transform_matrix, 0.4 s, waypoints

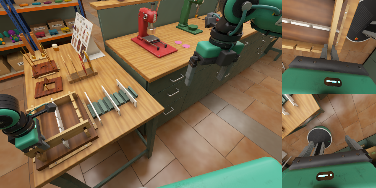R 405 -295 307, 0 0 -100, 0 -100 0, 110. L 405 292 95, 0 0 -100, -93 -38 0, 12. Base. Camera 133 -18 570, 68 -15 -72, -22 -98 0
right matrix: 1.000 0.000 -0.002 0.405 0.000 -1.000 0.000 -0.295 -0.002 0.000 -1.000 0.307; gripper: 0.110
left matrix: 0.375 -0.927 0.001 0.405 -0.927 -0.375 -0.003 0.292 0.003 0.000 -1.000 0.095; gripper: 0.012
base: 0.000 0.000 0.000

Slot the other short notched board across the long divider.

right matrix: 1.000 0.000 -0.001 0.405 0.000 -1.000 0.000 -0.295 -0.001 0.000 -1.000 0.306
left matrix: 0.375 -0.927 0.002 0.405 -0.927 -0.375 -0.005 0.291 0.005 0.000 -1.000 0.085; gripper: 0.000
